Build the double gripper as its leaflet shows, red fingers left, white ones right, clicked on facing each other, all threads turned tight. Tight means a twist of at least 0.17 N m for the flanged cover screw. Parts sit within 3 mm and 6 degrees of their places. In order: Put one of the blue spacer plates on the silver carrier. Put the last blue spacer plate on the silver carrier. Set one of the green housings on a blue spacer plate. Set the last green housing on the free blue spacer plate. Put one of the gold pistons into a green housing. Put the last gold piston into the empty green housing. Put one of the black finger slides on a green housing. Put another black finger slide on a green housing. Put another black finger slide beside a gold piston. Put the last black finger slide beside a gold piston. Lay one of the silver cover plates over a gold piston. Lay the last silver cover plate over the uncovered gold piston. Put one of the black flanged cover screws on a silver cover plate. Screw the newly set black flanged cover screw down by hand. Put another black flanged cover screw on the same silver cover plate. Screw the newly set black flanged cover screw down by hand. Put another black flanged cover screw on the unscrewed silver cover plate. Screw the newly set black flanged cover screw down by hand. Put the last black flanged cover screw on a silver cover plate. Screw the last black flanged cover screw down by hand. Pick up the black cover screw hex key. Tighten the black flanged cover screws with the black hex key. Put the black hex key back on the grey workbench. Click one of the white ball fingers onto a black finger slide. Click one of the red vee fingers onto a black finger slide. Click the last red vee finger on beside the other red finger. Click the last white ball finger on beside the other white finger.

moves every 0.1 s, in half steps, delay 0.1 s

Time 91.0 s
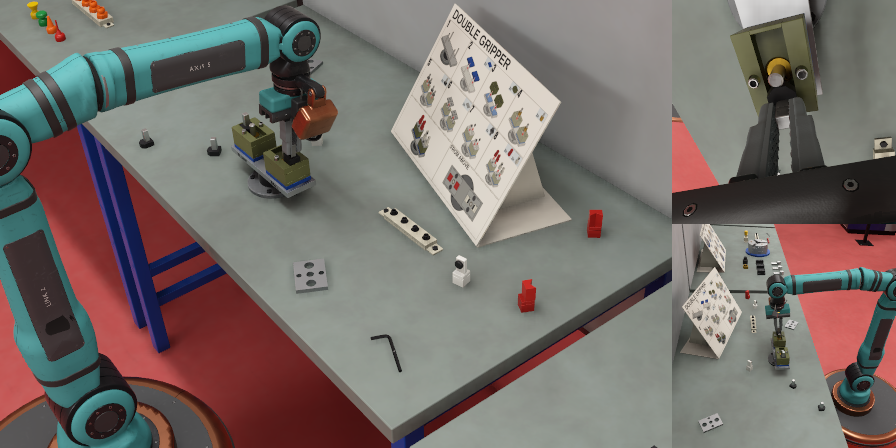C539 R457752623491599494582511556010

hold
hold
hold
R498498499
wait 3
R497498498
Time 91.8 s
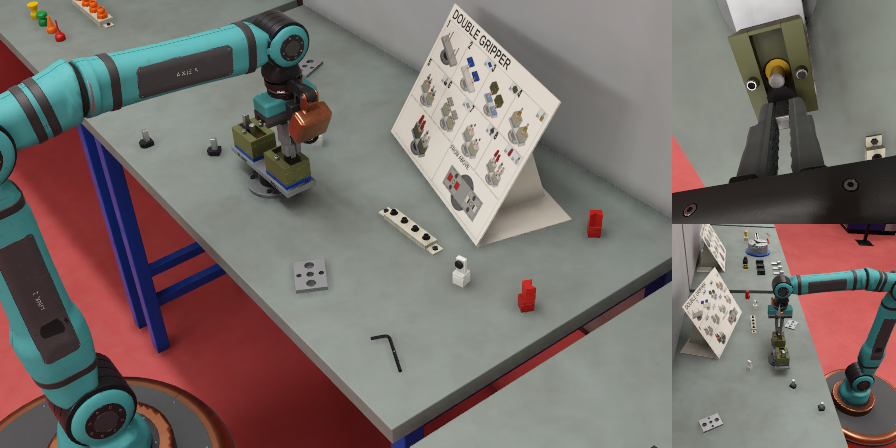C539 R457752622498600499582502557010

hold
hold
R498504496501500498500
R498508496502500497500
R498512496
R498510496
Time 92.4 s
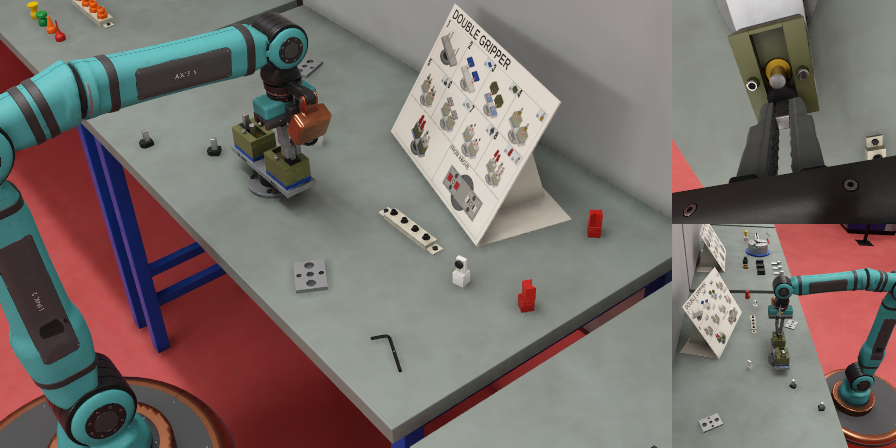C539 R457753622500600500582501557010

R498506499
R498502499
hold
hold
R498500499500500500510
R498500499500500500504
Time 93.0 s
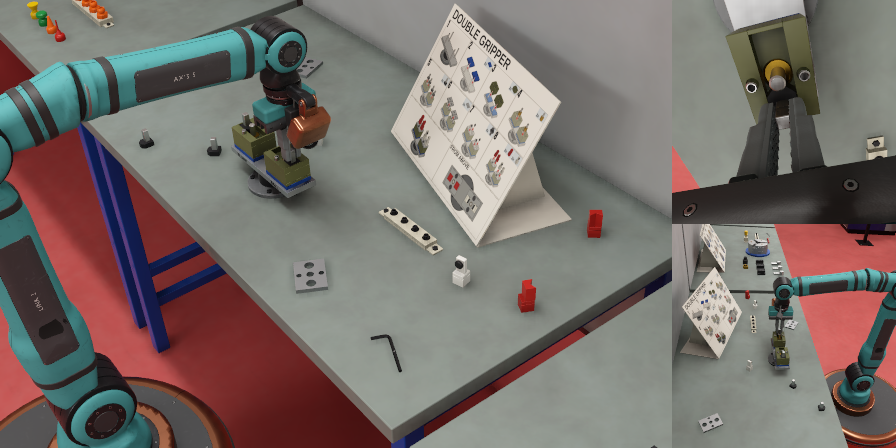C539 R457754622500600500582500557010

hold
hold
R498484499
R498462499
R484446506500490500500
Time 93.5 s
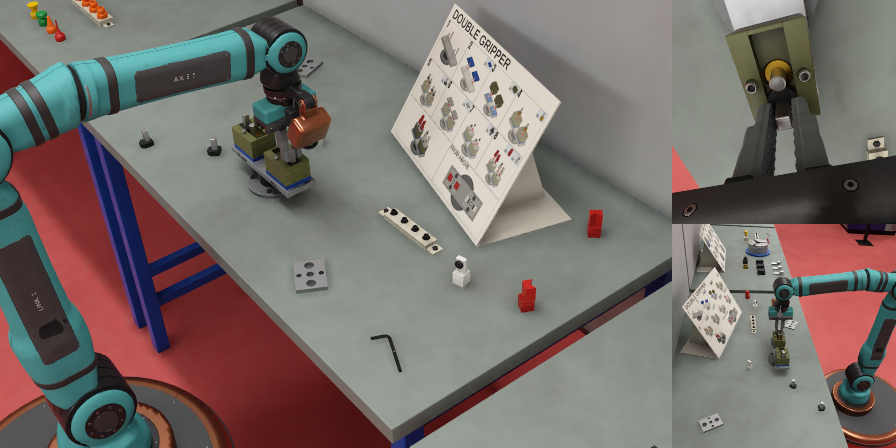C539 R457754622500600500582500557014

R458446515500472500500
R427460527500442500519
R401474538500412500500
R388488548500388500500
R381496556500376500500
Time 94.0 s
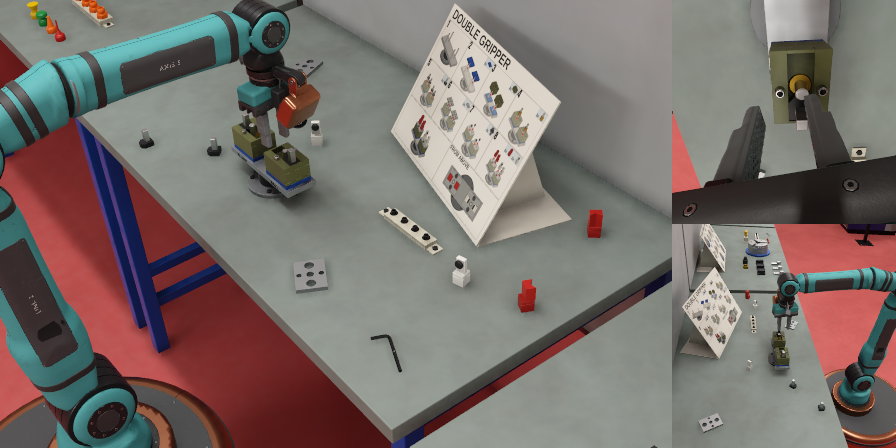C539 R448746625500600500566500575033

R385506565501372502500
R392512575501370502500
R405520587500370502500
R418526598502370502500
R430532606502372502500
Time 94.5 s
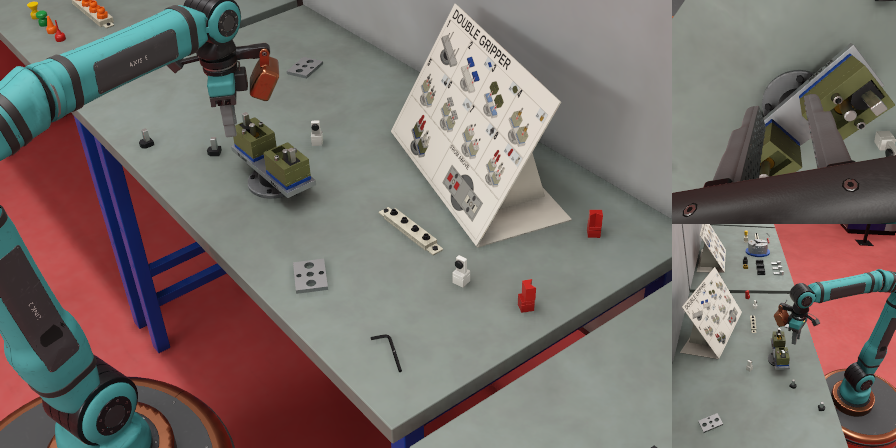C539 R426747639501600499484501599033

R443538613501372503500
R452546613502372501500
R457556610502372501500
R466562593501388502500
R477564568501416502500
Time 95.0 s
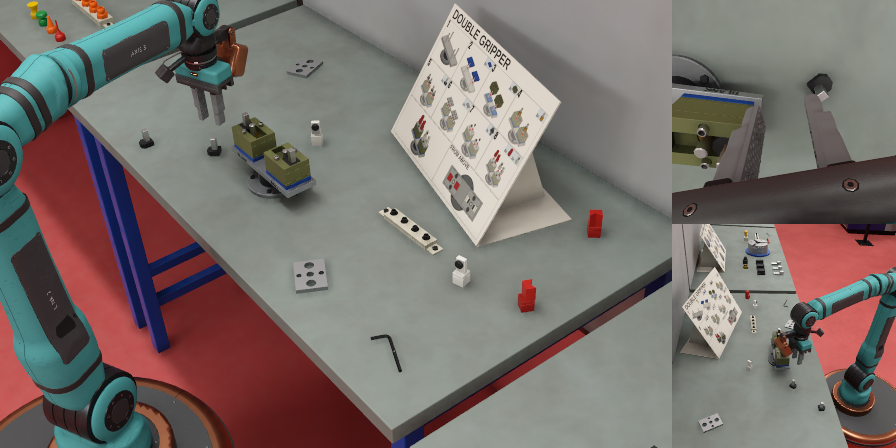C539 R414755661500600499413501549033

R487554539503450501500
R494534518
R497514505
hold
R500498498500500500500
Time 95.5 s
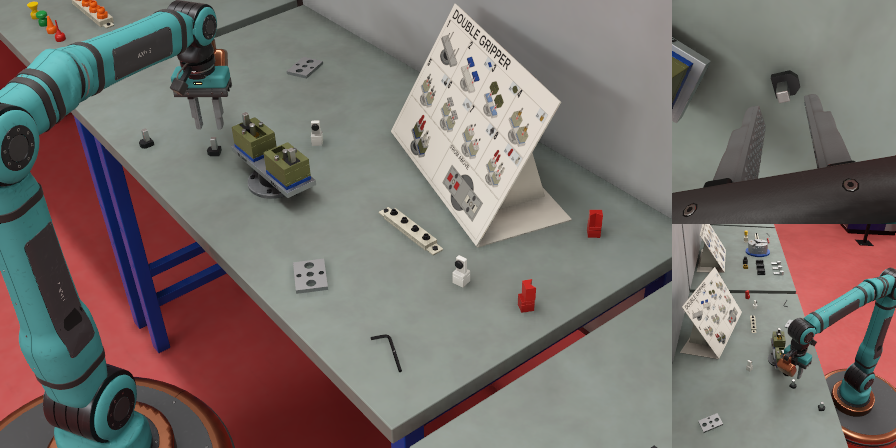C539 R411765670500600500401500513033

R500498498
R500502498
R500520498
R500538498
R502546498
R502542498
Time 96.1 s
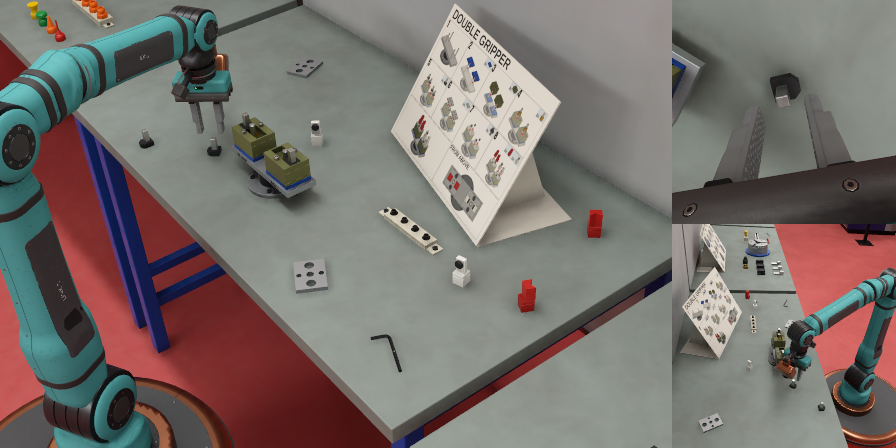C539 R411768670500600500401500513033

R500532498
R500522498
R498514498
R500506498
hold
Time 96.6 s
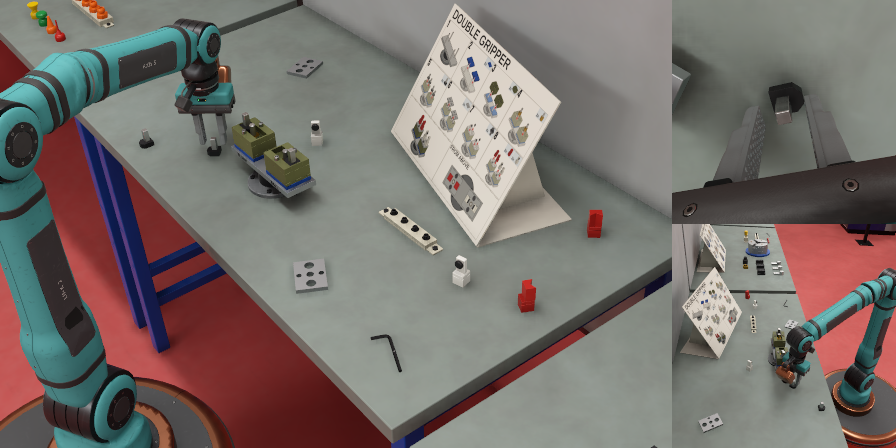C539 R411775670500600500401500513033

R500498498500500500467
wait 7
R499496496
hold
hold
R500480498
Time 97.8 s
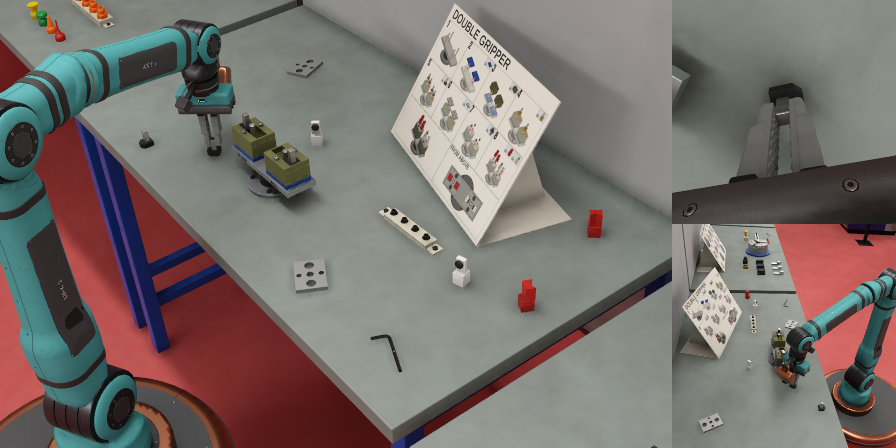C539 R411775670500600500401500513010

R500458498500502500500
R505426493502512500500
R514400486502528500500
R532376471500548500500
R552364454500564500500
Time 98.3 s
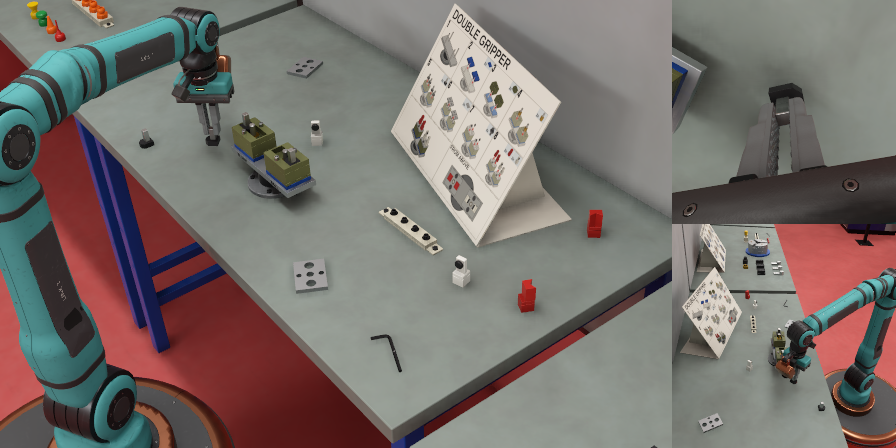C539 R412766669500600500402500518010

R572366436500572500500
R591378421500576500500
R607416409499578498500
R613460405497576499500
R592508420497562500500
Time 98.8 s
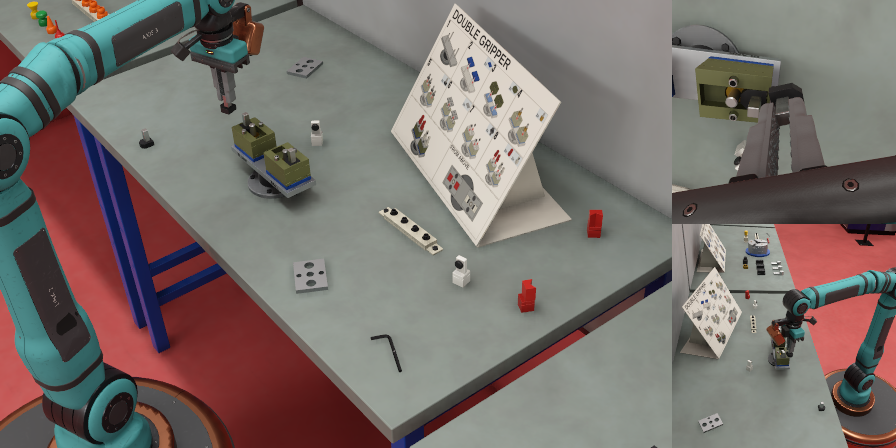C539 R426741658499600501421499562010

R562536446499542499500
R529538472498522499500
hold
R502508497
hold
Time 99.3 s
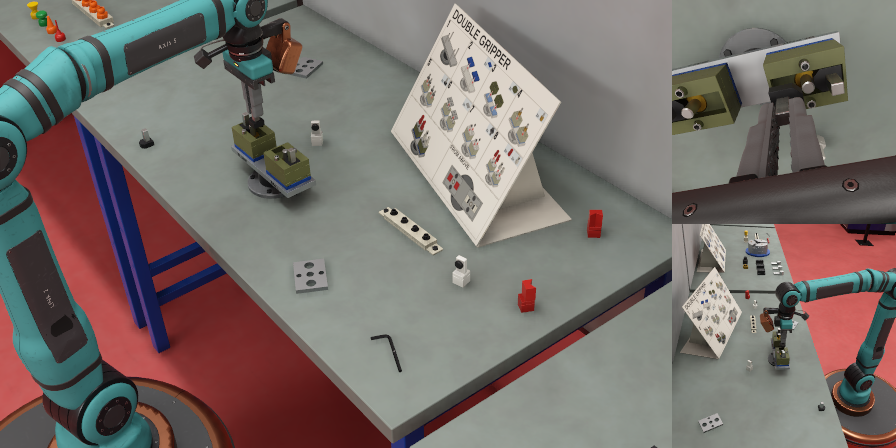C539 R439745647500600500443500582010

hold
hold
R500506500495500507500
R500514500492500511500
R502520501489500516500
R502522501489500516500
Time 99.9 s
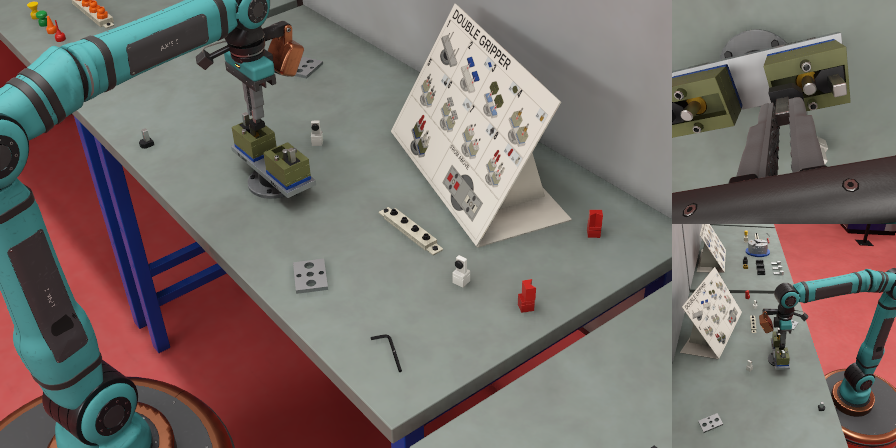C539 R439746647497600498443500582010

R500518500
R500516500
R500508500
R500502500501500498500
R498502499507500490500
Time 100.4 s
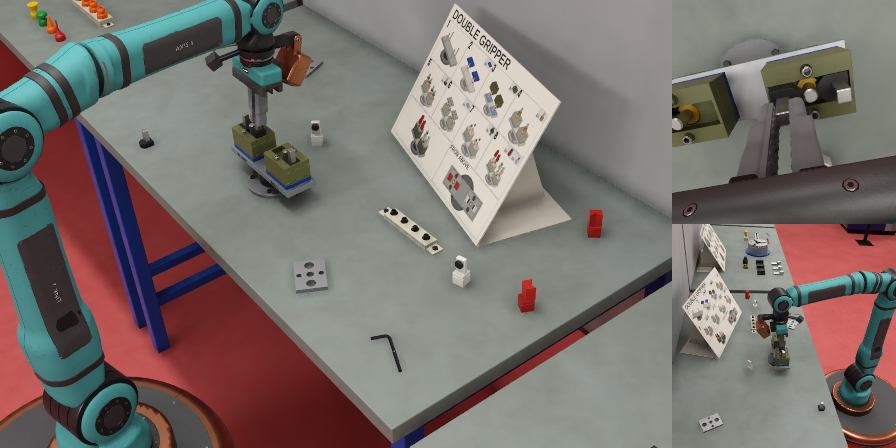C539 R440751648490599493443500582010

R498502496511500484500
R496500495511500484500
hold
R498498499
hold
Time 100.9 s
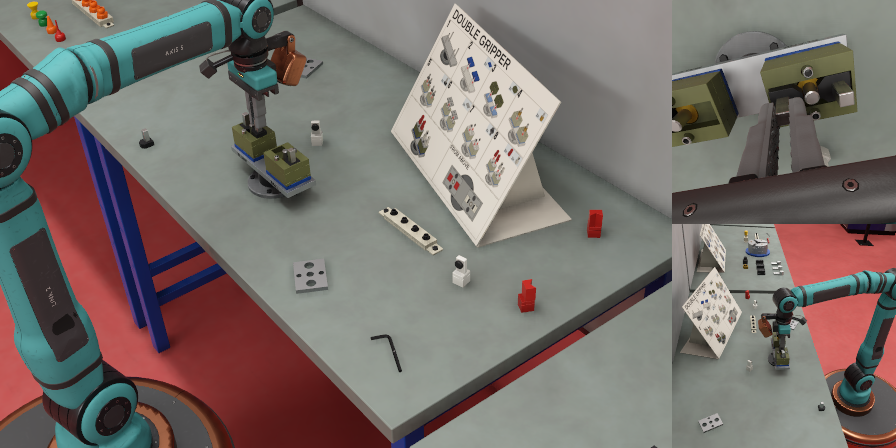C539 R439751647498600498443500582010

hold
R498504496501500498500
R498508496502500497500
R498512496
R498510496502500497500
R498508499
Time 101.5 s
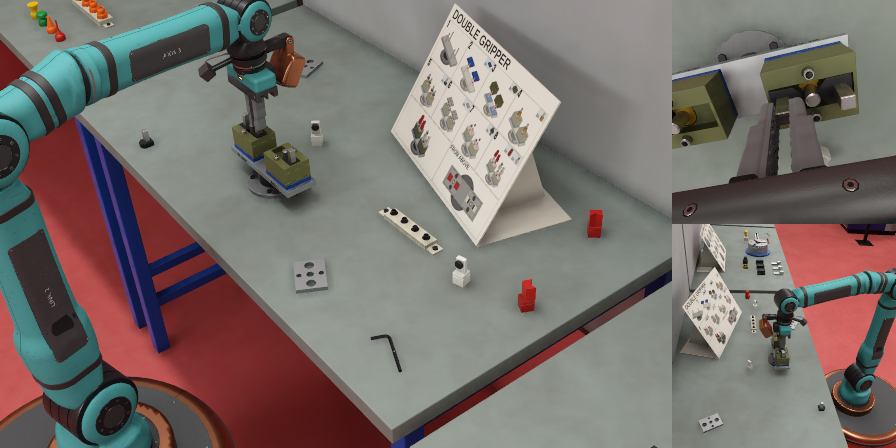C539 R439752647499600499443500582010

hold
hold
hold
R500500497500500500510
R500500497500500500504
hold
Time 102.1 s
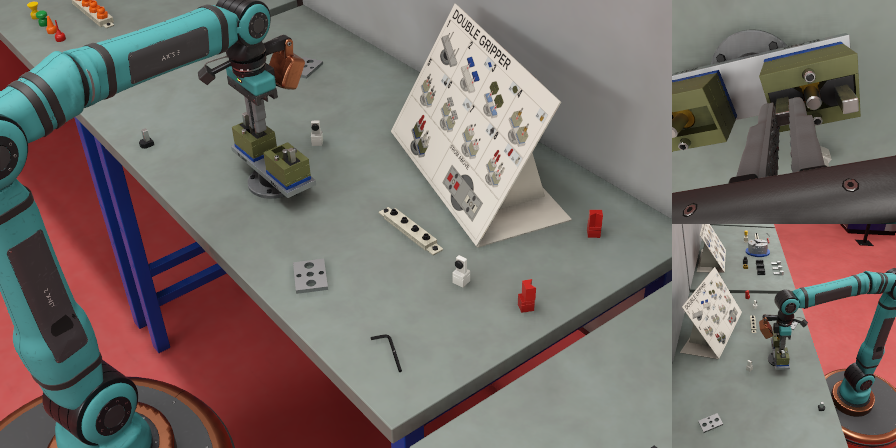C539 R439753647500600500443500582013

R498498499
R498486499
R498466499
R484452506500508500500
R459450520500520500500
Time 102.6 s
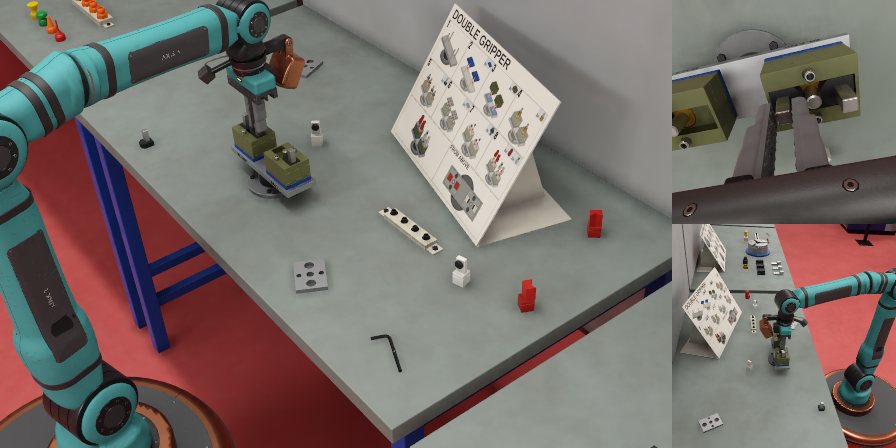C539 R439752647500600500443500582014

R422464539500542500519
R389482557500566500500
R368502570500586500500
R356516575502598501500
R352524578502602501500
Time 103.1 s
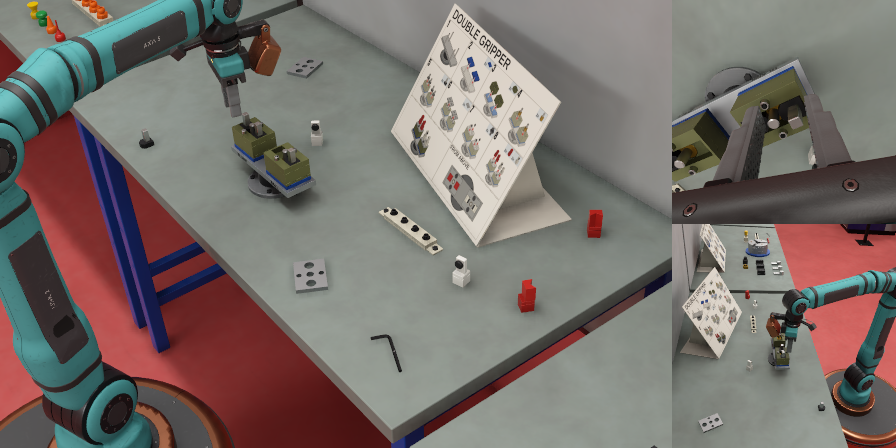C539 R425746655500600499470501596033

R352528577502602500500
R353532575502602502500
R354536577500602502500
R356542574501602502500
R360550574501600502500
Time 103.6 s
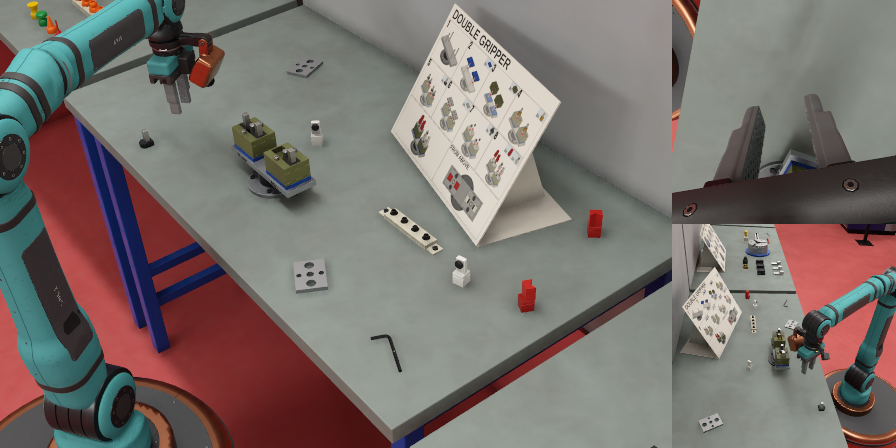C539 R396752671501600500540500592033

R381558561501586502500
R412560544501562502500
R447550524501536501500
hold
R490512503502506501500
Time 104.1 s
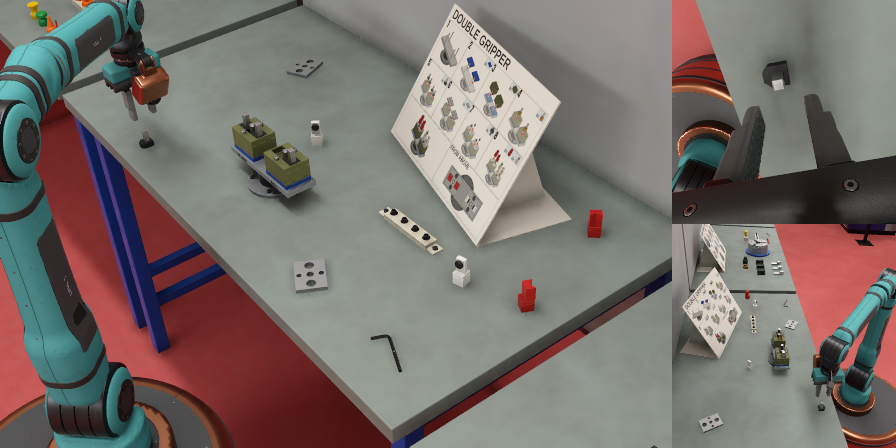C539 R374763683501600499581500558033

hold
hold
hold
R502520497
R502538497
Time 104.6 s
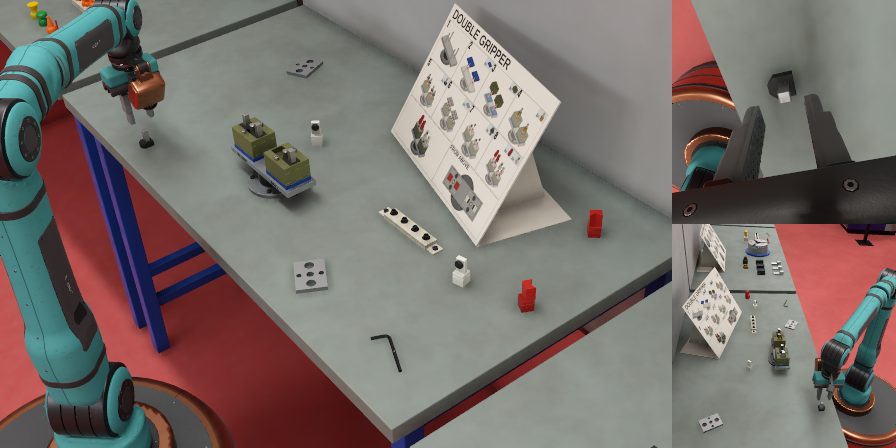C539 R373765683500600500583500556033

R501550496
R499542497
R499532497
R499522497
hold
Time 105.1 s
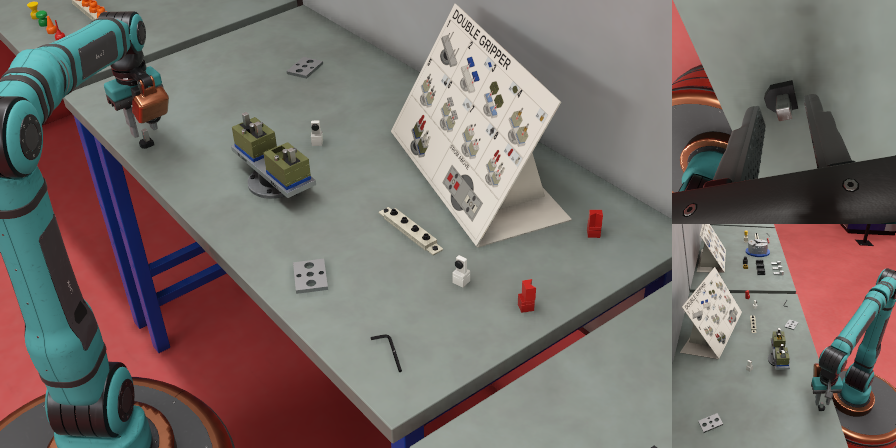C539 R373773683500600500583500556033

R499504497500502500500
R499500497
R499498497500500500467
hold
hold
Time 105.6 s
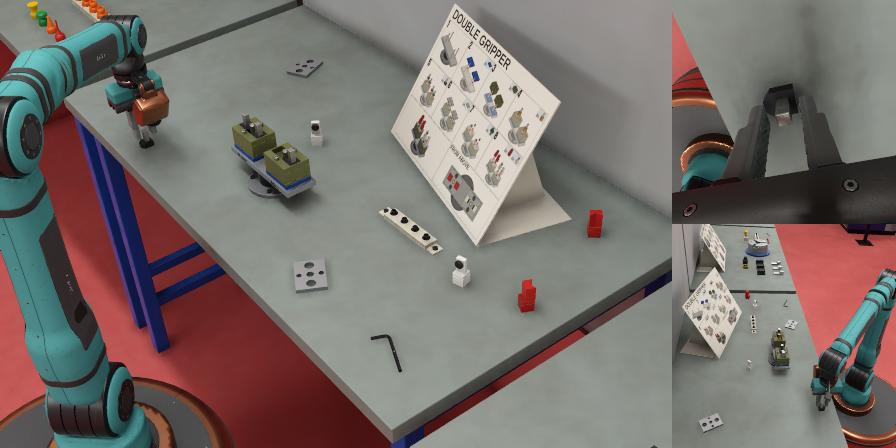C539 R373775683500600500583500556015

hold
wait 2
R499480497
R501460496
R509436487500492500500
R521420473500482500500
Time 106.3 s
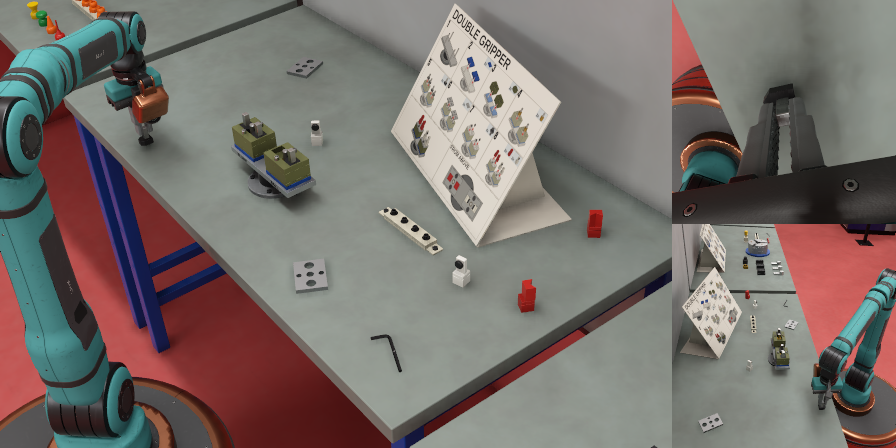C539 R373772683500600500583500556010

R543412444500462500500
R563414417500444500500
R579422394500432500500
R589434383500426500500
R598446384500424500500
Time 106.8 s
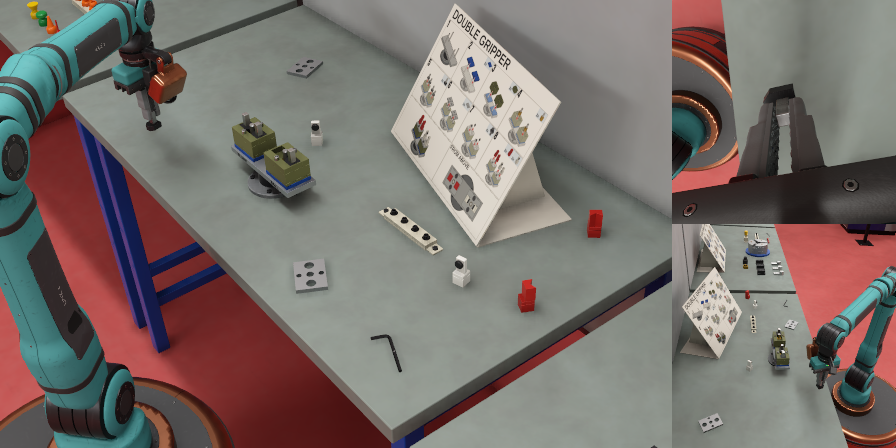C539 R383756670499600500561500579010

R606454387499422498500
R615462394499422498500
R623468401499424498500
R632474411499424498500
R638480420500424498500
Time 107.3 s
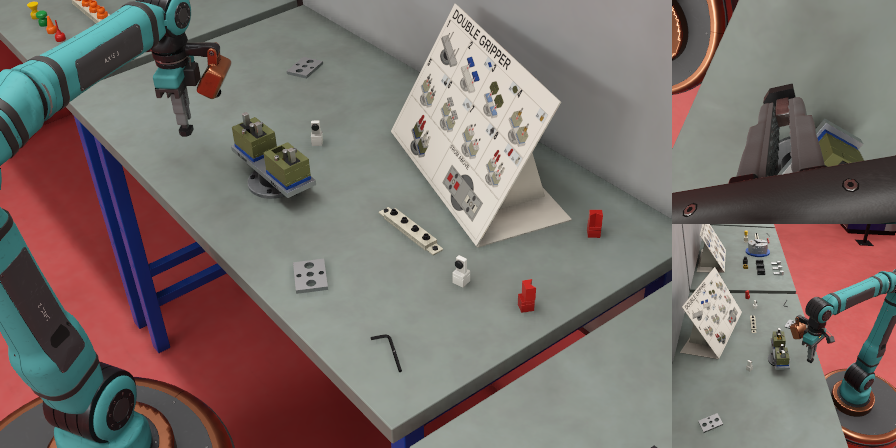C539 R405748649499600500513500599010

R645486431500422496500
R648492439500422496500
R651496447501424496500
R646498453499428498500
R625498461499446497500
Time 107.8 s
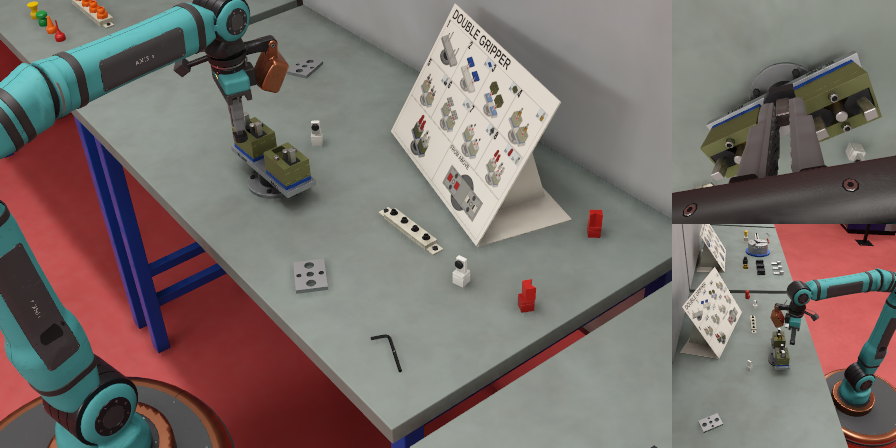C539 R434745636499600501460499592010

R595500471498466499500
R557498483
hold
R509498497
hold
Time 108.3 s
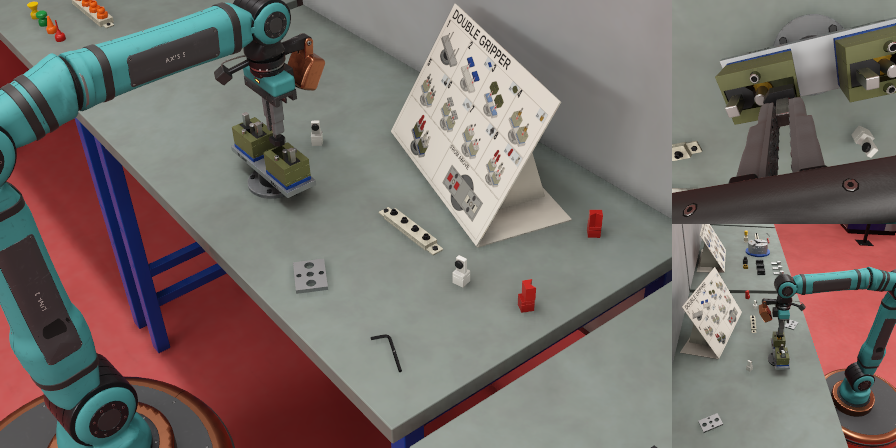C539 R450745631500600500443500582010

hold
hold
hold
hold
R497498501
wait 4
R498504499505502493500
R497512498509502487500
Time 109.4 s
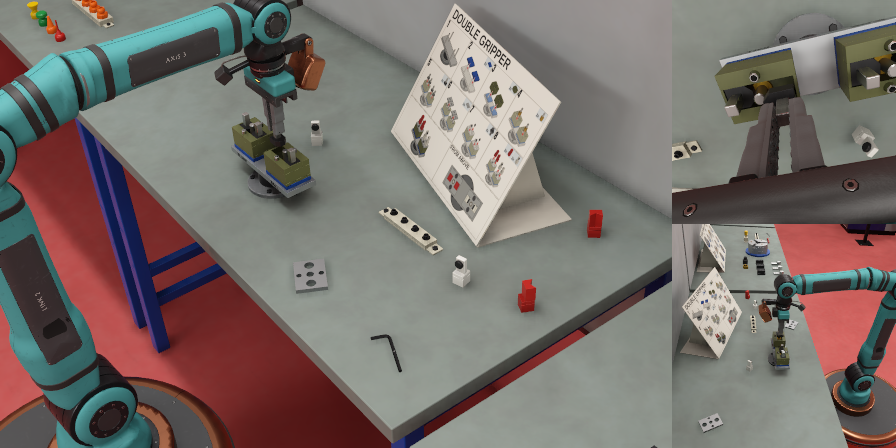C539 R450746632500600500443500582010

R495518497511502484500
R496520495511500483500
R498518496508500488500
R499514497
R497508498
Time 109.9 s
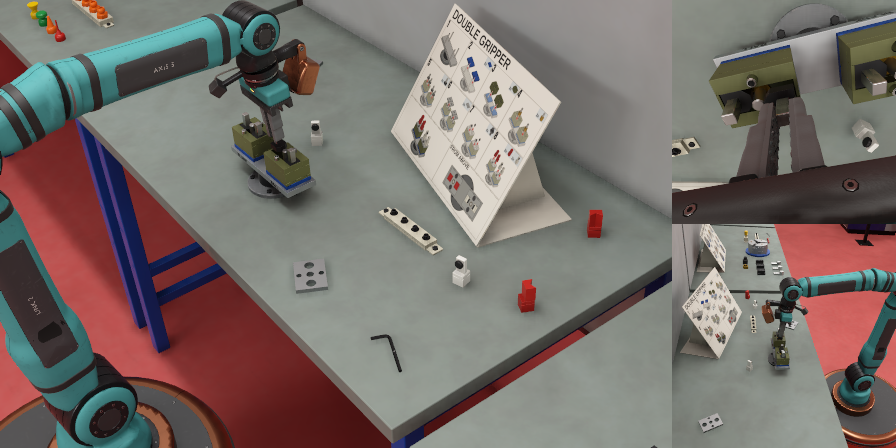C539 R450749631509599506444500583010

R497504498500500500500
R497502498494500508500
R500502500489500517500
R502502501489500517500
R502502501492500512500
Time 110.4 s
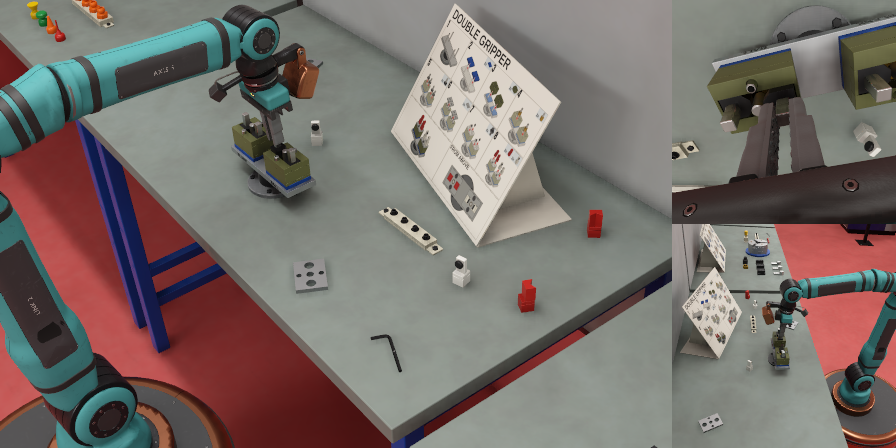C539 R449751631506600505444500583010

hold
hold
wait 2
R498504499499500502500
R500508500498500503500
R499512502
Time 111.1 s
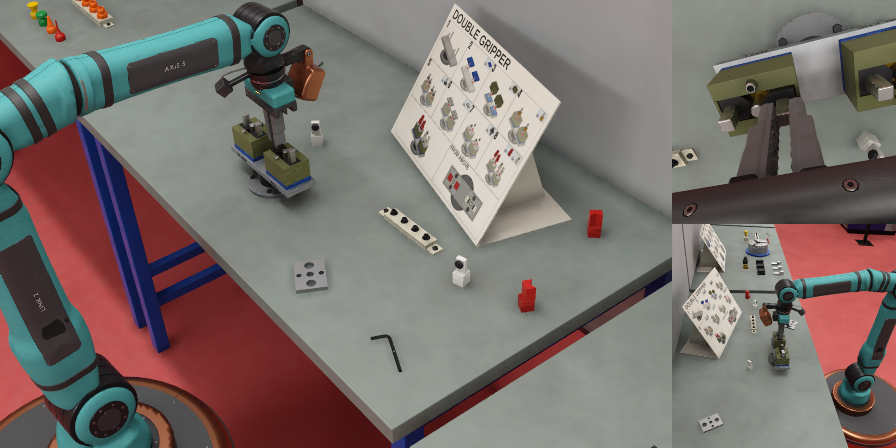C539 R450751631501600501444500583010

R499510502
R498506499
hold
hold
hold
